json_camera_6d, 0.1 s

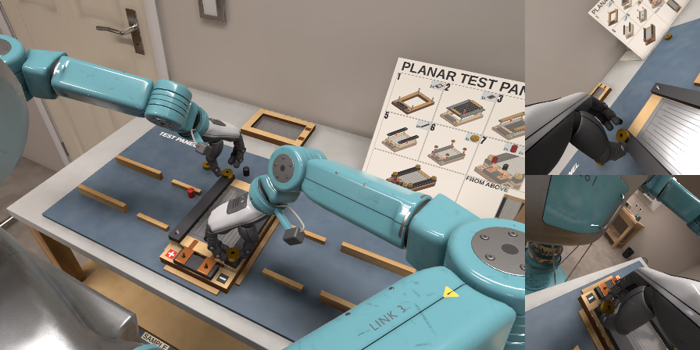R -52 139 663, 0 75 67, -99 -7 9, 18, tips 14 30 124, 24 64 125, 6 63 125. L -81 -20 814, 0 74 67, -67 49 -55, 31, tips 15 -24 124, 24 -70 125, 6 -70 125. Base. Camera 614, 0 -74 -67
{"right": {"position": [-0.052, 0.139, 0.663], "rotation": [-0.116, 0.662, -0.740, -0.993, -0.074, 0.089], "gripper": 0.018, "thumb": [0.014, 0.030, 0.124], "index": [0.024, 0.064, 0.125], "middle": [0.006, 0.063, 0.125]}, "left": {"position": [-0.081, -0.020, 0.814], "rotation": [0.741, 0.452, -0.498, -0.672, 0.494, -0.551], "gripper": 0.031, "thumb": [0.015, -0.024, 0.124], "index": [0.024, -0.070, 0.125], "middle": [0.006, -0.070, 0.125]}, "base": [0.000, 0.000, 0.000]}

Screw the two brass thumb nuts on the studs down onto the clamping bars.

{"right": {"position": [-0.052, 0.140, 0.662], "rotation": [-0.502, 0.575, -0.645, -0.865, -0.333, 0.376], "gripper": 0.002, "thumb": [0.017, 0.040, 0.121], "index": [0.023, 0.058, 0.123], "middle": [0.006, 0.058, 0.123]}, "left": {"position": [-0.080, -0.017, 0.817], "rotation": [0.938, 0.234, -0.255, -0.346, 0.627, -0.698], "gripper": 0.032, "thumb": [0.015, -0.023, 0.124], "index": [0.024, -0.069, 0.125], "middle": [0.006, -0.070, 0.125]}, "base": [0.000, 0.000, 0.000]}
